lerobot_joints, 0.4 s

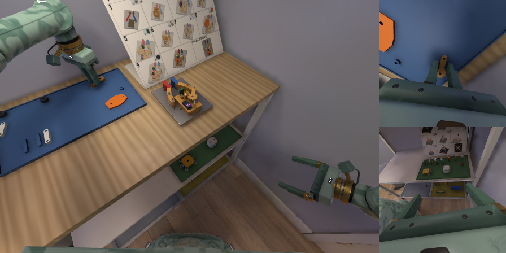R joints -28 57 8 107 134 -40 98, 381 -344 697, 55 65 -52, 77 -64 2, 110. L joints 103 33 -96 41 126 -102 16, 672 377 847, 0 0 -100, 41 91 0, 23. Torso joints 213. Base. Camera 195 1 1235, 57 1 -82, 2 -100 0
{"right_j1.pos": -28.4, "right_j2.pos": 57.2, "right_j3.pos": 7.9, "right_j4.pos": 107.1, "right_j5.pos": 133.8, "right_j6.pos": -39.5, "right_j7.pos": 98.2, "right_grip.pos": 100, "left_j1.pos": 102.5, "left_j2.pos": 33.1, "left_j3.pos": -95.9, "left_j4.pos": 41.1, "left_j5.pos": 126.1, "left_j6.pos": -102.0, "left_j7.pos": 15.5, "left_grip.pos": 21, "t1.pos": 213.4, "forward.pos": 0.0, "left.pos": 0.0, "turn_left.pos": 0.0}

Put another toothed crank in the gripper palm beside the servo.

{"right_j1.pos": -28.4, "right_j2.pos": 57.2, "right_j3.pos": 7.9, "right_j4.pos": 107.1, "right_j5.pos": 133.8, "right_j6.pos": -39.6, "right_j7.pos": 98.2, "right_grip.pos": 100, "left_j1.pos": 101.7, "left_j2.pos": 32.7, "left_j3.pos": -95.7, "left_j4.pos": 40.3, "left_j5.pos": 125.5, "left_j6.pos": -101.2, "left_j7.pos": 14.8, "left_grip.pos": 0, "t1.pos": 213.4, "forward.pos": 0.0, "left.pos": 0.0, "turn_left.pos": 0.0}
